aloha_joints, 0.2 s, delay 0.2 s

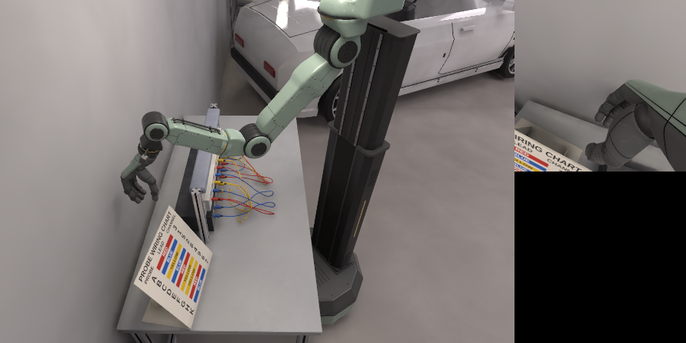R joints 10 38 83 -3 -97 34, 754 -97 1162, -6 32 -95, 74 -62 -26, 42, tips 20 26 149, 27 87 150, 5 86 150, -16 87 145. Torso joints 841. Base. Camera 826 743 1977, -38 -63 -68, -85 53 -1
[0.181, 0.672, 1.452, -0.049, -1.698, 0.593, 0.36, 0.020, 0.026, 0.149, 0.027, 0.087, 0.150, 0.005, 0.086, 0.150, -0.016, 0.087, 0.145, 0.841, 0.000, 0.000, 0.000]

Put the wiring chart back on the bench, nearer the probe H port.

[0.008, 0.844, 1.104, -0.160, -1.667, 0.677, 0.37, 0.020, 0.025, 0.149, 0.027, 0.086, 0.150, 0.005, 0.087, 0.150, -0.016, 0.088, 0.145, 0.840, 0.000, 0.000, 0.000]
